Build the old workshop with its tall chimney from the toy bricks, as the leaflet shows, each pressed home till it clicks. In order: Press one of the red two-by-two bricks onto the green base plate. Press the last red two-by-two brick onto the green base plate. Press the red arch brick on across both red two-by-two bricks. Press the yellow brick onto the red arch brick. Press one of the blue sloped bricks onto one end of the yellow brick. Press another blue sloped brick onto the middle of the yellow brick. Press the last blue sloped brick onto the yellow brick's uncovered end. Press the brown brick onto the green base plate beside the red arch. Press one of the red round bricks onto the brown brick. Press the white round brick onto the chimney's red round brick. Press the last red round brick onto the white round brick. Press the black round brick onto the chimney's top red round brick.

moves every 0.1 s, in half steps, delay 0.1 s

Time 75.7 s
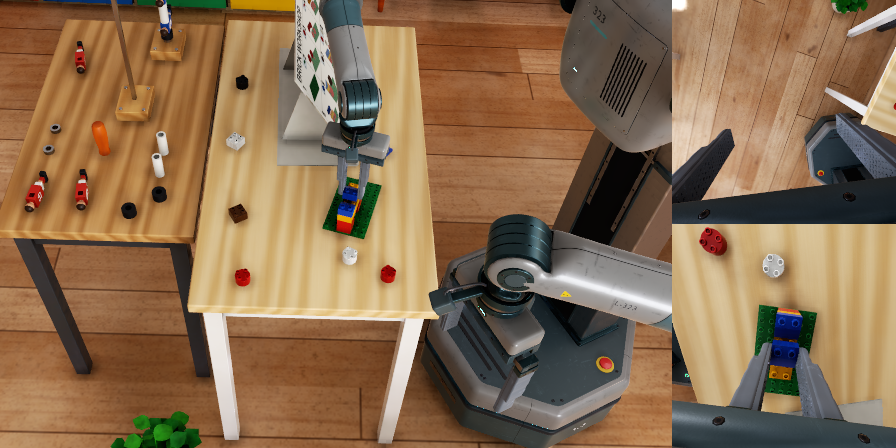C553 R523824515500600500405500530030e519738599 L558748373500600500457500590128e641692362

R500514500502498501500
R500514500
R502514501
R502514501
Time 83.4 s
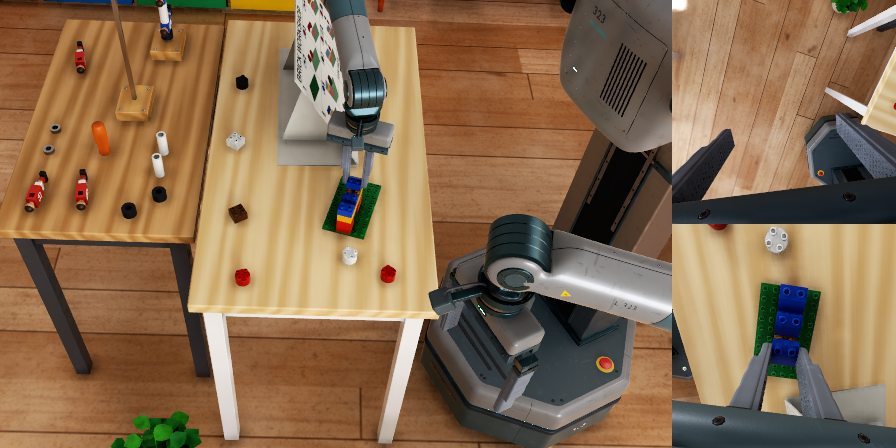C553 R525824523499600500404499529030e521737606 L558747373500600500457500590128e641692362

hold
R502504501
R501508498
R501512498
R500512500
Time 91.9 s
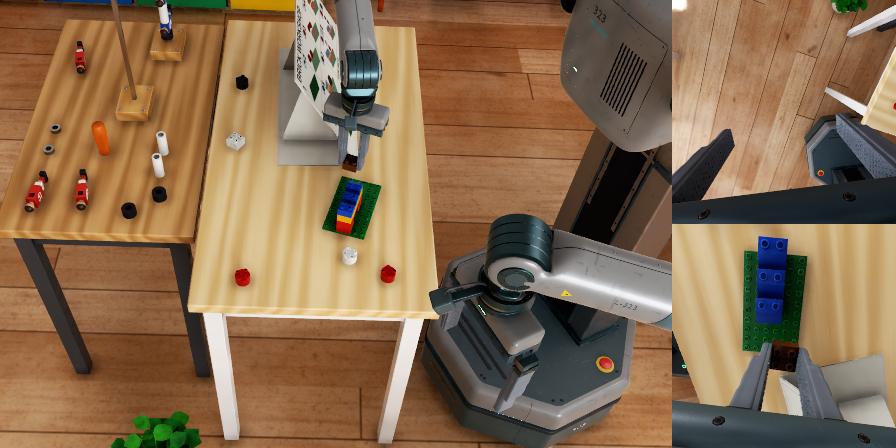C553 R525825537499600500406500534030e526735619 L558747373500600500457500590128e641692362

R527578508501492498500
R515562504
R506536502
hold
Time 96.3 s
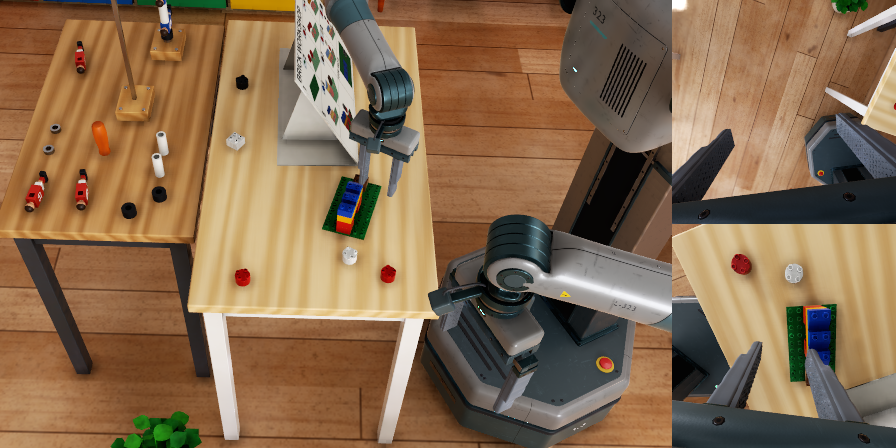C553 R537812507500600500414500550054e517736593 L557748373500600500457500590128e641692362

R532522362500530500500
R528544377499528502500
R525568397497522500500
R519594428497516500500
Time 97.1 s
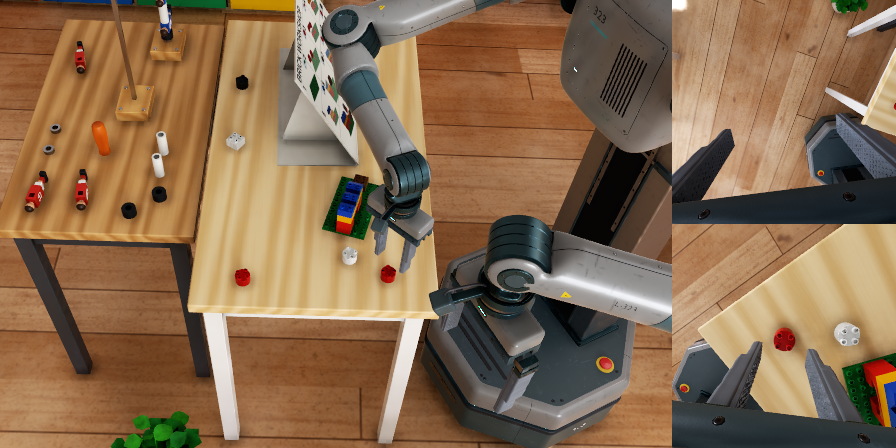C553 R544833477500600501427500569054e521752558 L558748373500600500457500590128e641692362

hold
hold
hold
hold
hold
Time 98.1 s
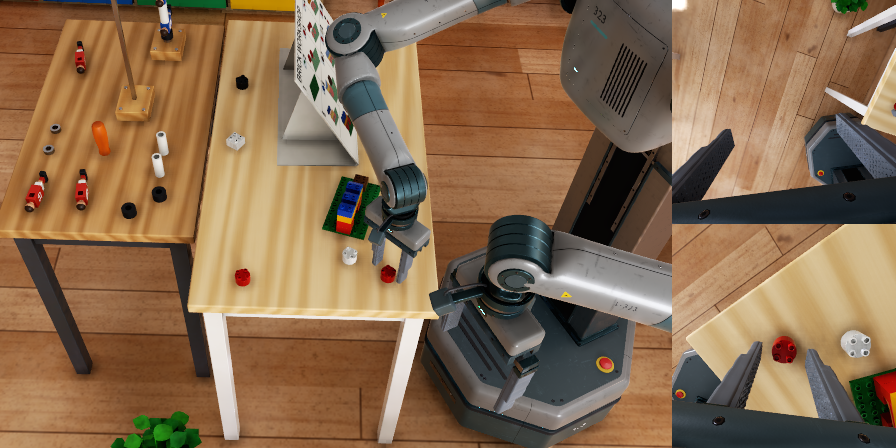C553 R543840476500600500427500569054e523757557 L558748373500600500457500590128e641692362

R502512501
hold
R502500504500500500460
R500498503500500500460
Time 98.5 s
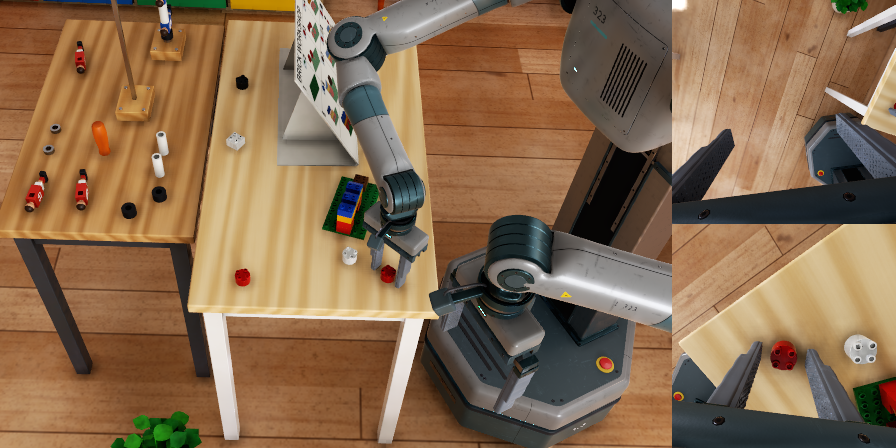C553 R543844476500600500427500569054e524758557 L558748373500600500457500590128e641692362

R500498503500500500463
hold
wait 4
R502480501
R500460503
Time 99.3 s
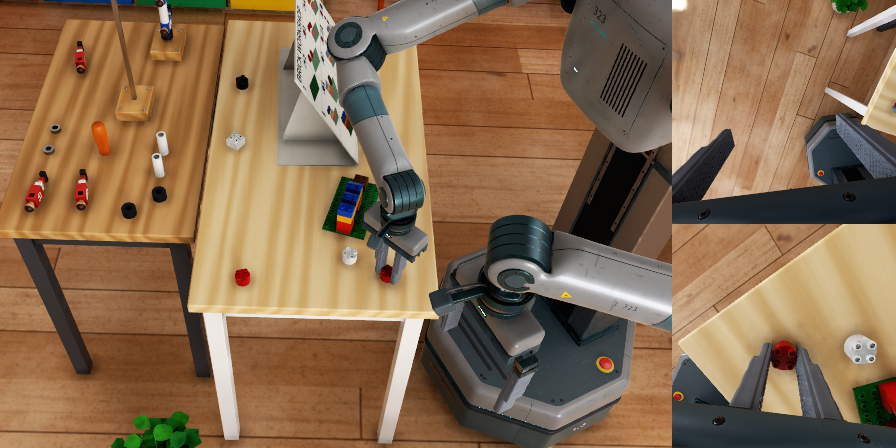C553 R543844476500600500427500569030e524758557 L558748373500600500457500590128e641692362

R501428506e480458502
R499404514500498500500
R496392530500494500500
R491398554500490500500
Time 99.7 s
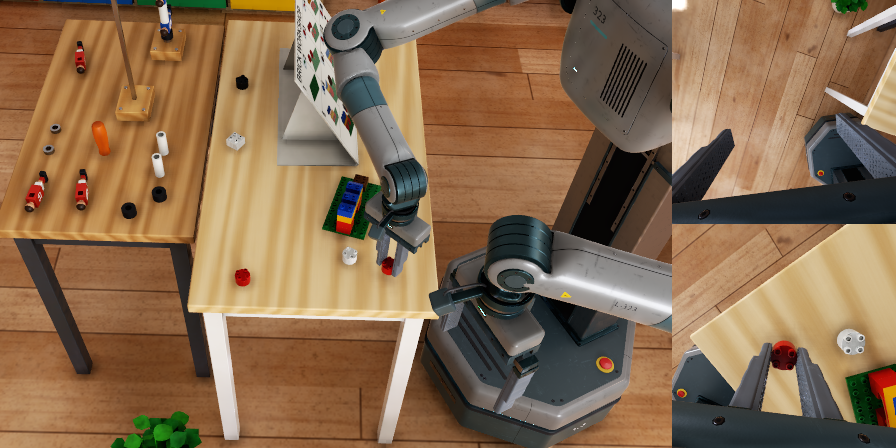C553 R542834476500600500427500568030e521753558 L558748373500600500457500590128e641692362

R484418584501484498500
R479438611501478498500
R477456629501474498500
R476470637501472498500
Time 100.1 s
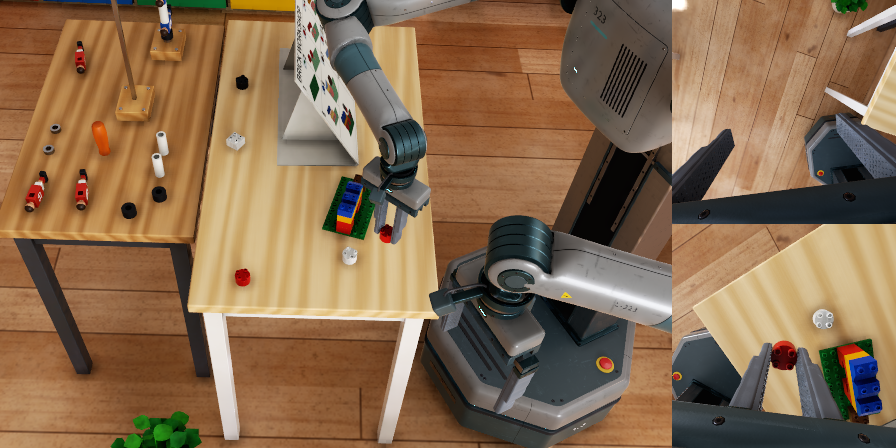C553 R540820488500600500422500562030e517744570 L558748373500600500457500590128e641692362

R476480639500470500500e508462639
R475486641503470500500e515462639
R475494641502470501500e525464642
R475502638503472500500e533468636
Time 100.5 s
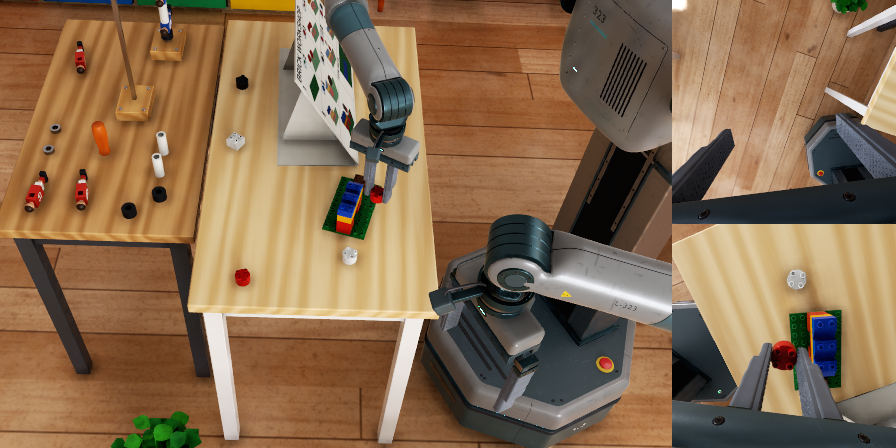C553 R536816510500600499412500548030e518737593 L558748373500600500457500590128e642692362

R478520628500474500500
R480540609500478500500
R487566581500484500500
R492584552502490501500
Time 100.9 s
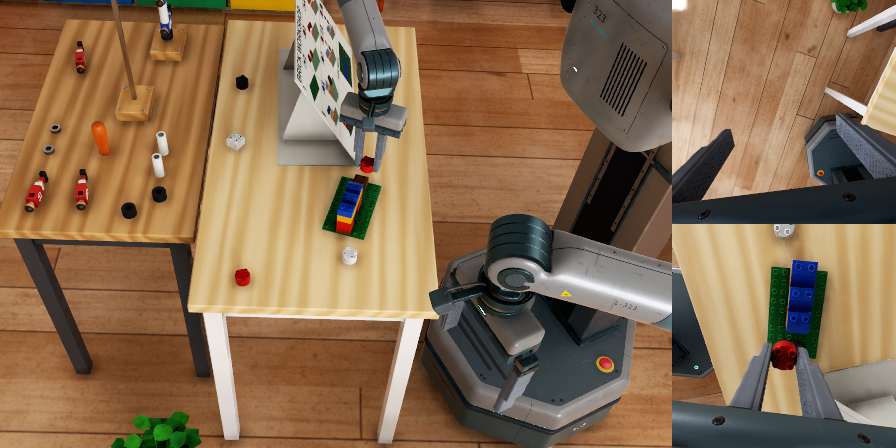C553 R532818531500600499406500534030e524734615 L558747373500600500457500590128e641692362

R496580528500494500500
R499564512
R501538506500498500500
hold
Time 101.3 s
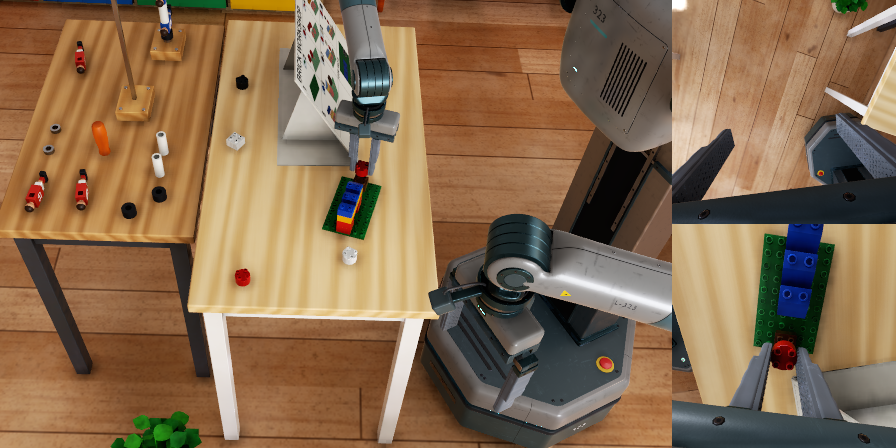C553 R530830538500600500405500530030e528738619 L558748373500600500457500590128e641692362

hold
hold
hold
R501502498
R500506497
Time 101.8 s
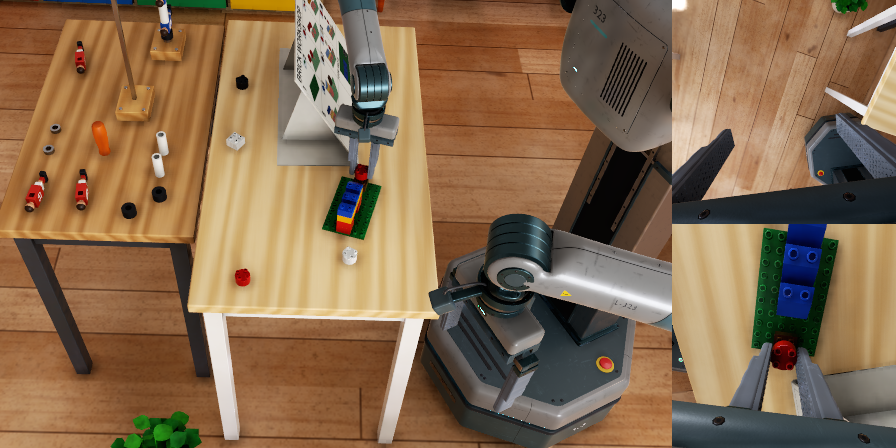C553 R530833538500600500404500529030e528740619 L558748373500600500457500590128e641692362

R500510497
R500512500
R500514500
R502514501
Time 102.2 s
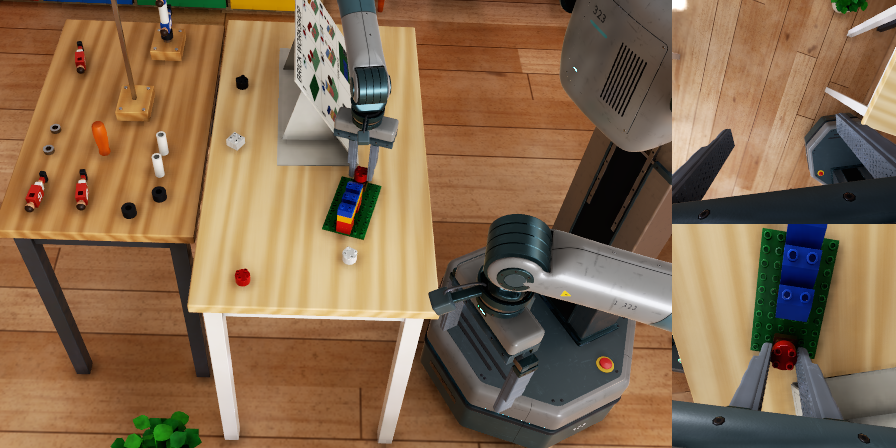C553 R530835538500600500404500529030e528741619 L558748373500600500457500590128e641692362

R503514500
R502516501
R502516501
R502518501
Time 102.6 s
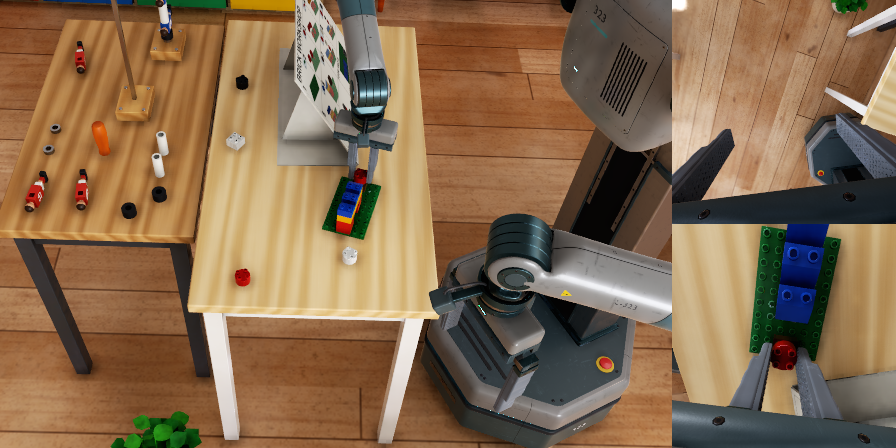C553 R530837538500600500404500529030e528742618 L558747373500600500457500590128e641692362

hold
hold
R502506501
R502500501
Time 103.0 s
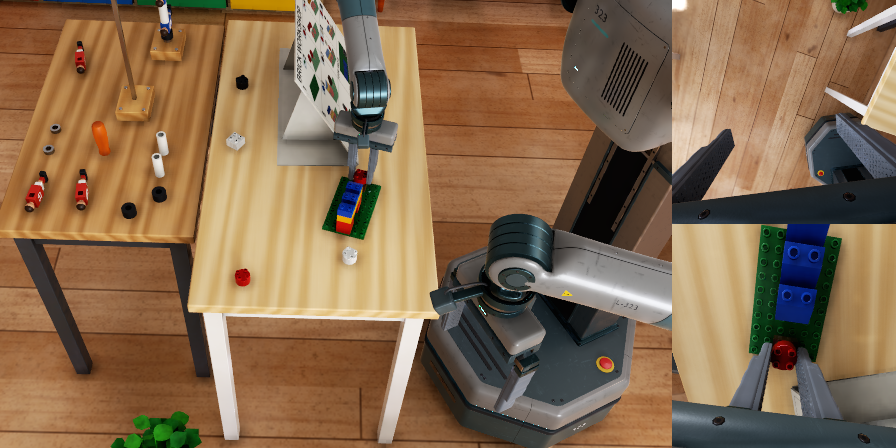C553 R530837538500600500404500529030e528742618 L558748373500600500457500590128e641692362

R502498501
hold
hold
hold
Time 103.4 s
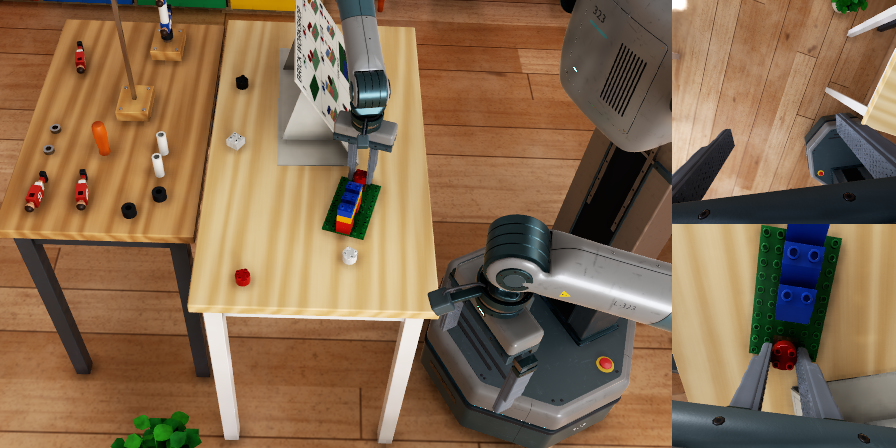C553 R530837538500600500404500529030e528742618 L557748373500600500457500590128e641692362

R504498501500500500524
hold
hold
hold
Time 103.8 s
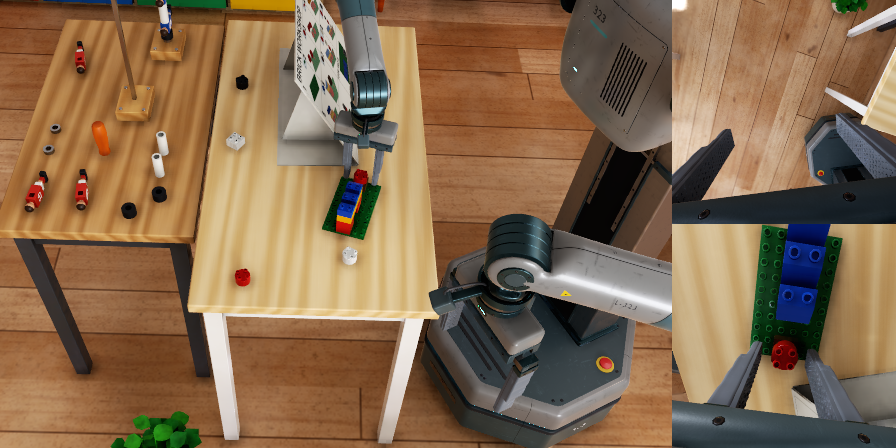C553 R530837538500600500404500529054e528742618 L558747373500600500457500590128e641692362

R500490500
R500474500e493482499
R500446500
R501418496
R500402484500502500500
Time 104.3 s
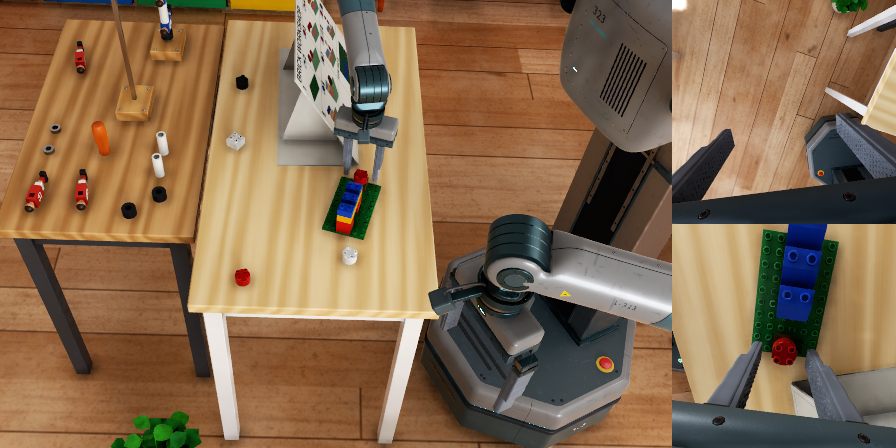C553 R530832538500600500404500529054e527740619 L558748373500600500457500590128e641692362

R498404468500504500500
R493422441500508500500
R488446409500514500500e459490409
R485470384500518500500e455500383
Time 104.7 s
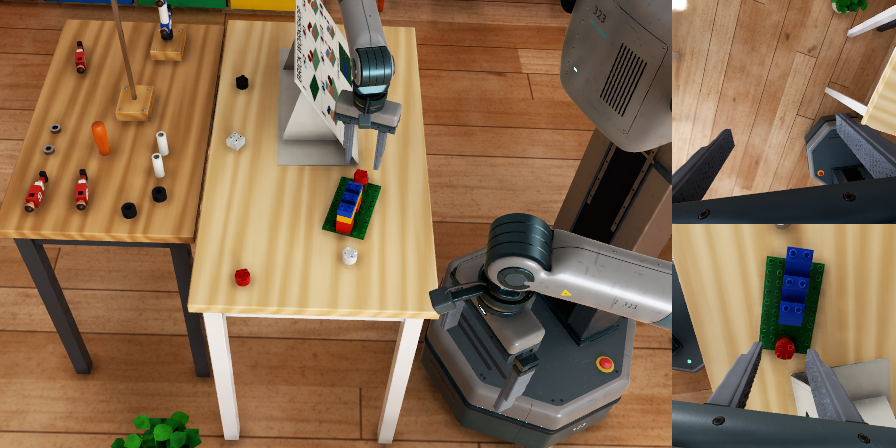C553 R529818531500600500405500532054e525734616 L558747373500600500457500590128e641692362

R485488368500520500500
R484502362500520500500
R485514364500520500500
R485528371499518502500
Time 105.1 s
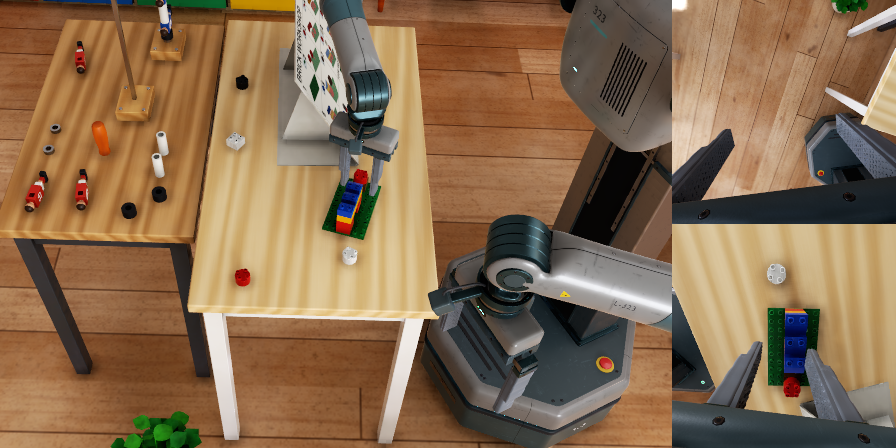C553 R526816510500600500409500543054e518735596 L557748373500600500457500590128e641692362

R487546385499516502500
R489566410499512502500
R492586440499510502500
R496590466
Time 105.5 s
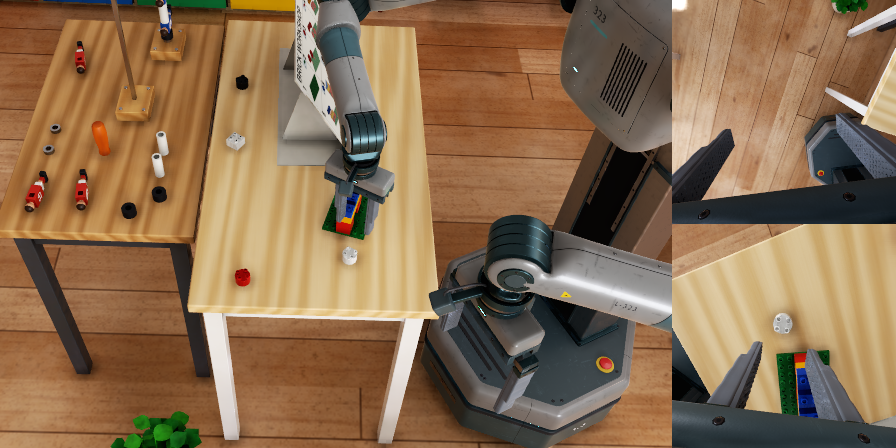C553 R524824491501600501414500550054e516741576 L558748373500600500457500590128e641692362

R497578485
R499552494e508524486
R500528500
hold
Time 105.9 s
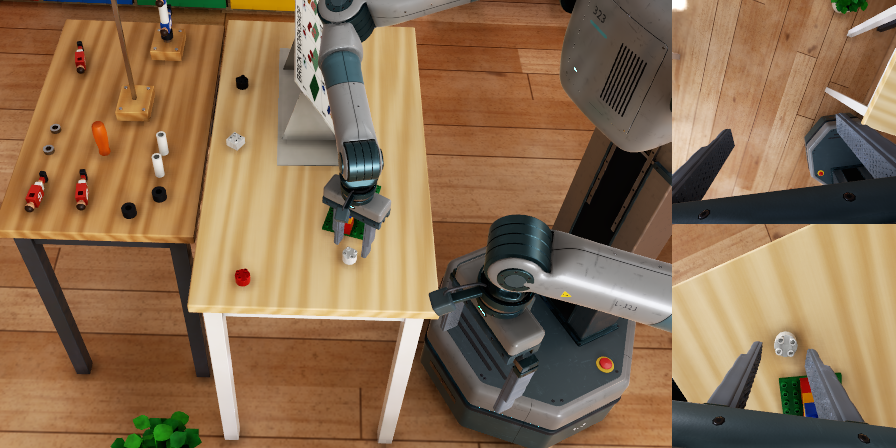C553 R524836488500600501415500552054e519748570 L558748373500600500457500590128e642692362

hold
hold
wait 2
R497512500
R494526501
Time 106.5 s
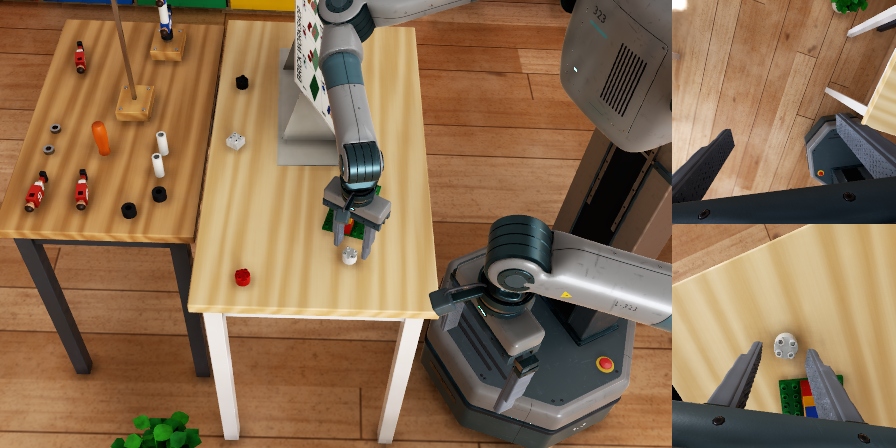C553 R523837488500600500415500552054e519748570 L558748373500600500457500590128e642692362

R494536501
R497534500
R499524502
R502512501
